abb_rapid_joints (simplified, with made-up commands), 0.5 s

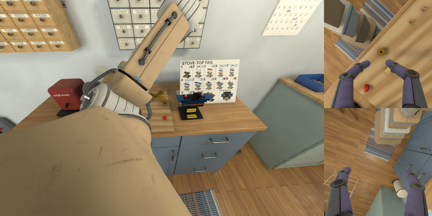R joints 134 26 -94 120 -84 41 94, 295 -181 255, 0 0 -100, 0 100 0, 126, tips 0 -74 146, 0 74 147. L joints 128 16 108 129 44 25 60, 133 492 87, -16 -16 -97, -43 90 -8, 37, tips 0 27 146, 0 -26 147. Torso joints 539. Base. Head 65 42. Camera 53 77 520, 31 67 -67, 91 -42 0
T_ROB_R: MoveAbsJ [133.9,26.5,-94.2,119.6,-83.5,40.9,94.2], v10, fine, tool0;
T_ROB_R: g_MoveTo 126.1;
T_ROB_R: Set_thumb [0.0,-74.4,146.1];
T_ROB_R: Set_index [0.0,73.7,146.7];
T_ROB_L: MoveAbsJ [128.0,16.2,107.9,128.8,43.9,24.6,60.4], v10, fine, tool0;
T_ROB_L: g_MoveTo 36.5;
T_ROB_L: Set_thumb [0.0,26.6,146.3];
T_ROB_L: Set_index [0.0,-26.5,146.7];
Set_torso [538.9];
Set_base [0.0,0.0,0.0];
Set_head [65.0,42.1];

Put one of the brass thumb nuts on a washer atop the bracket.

T_ROB_R: Set_index [0.0,73.6,146.8];
T_ROB_L: MoveAbsJ [125.7,19.0,111.2,127.9,41.0,22.1,75.5], v50, fine, tool0;
T_ROB_L: g_MoveTo 36.7;
T_ROB_L: Set_thumb [0.0,26.6,146.6];
T_ROB_L: Set_index [0.0,-26.7,147.0];
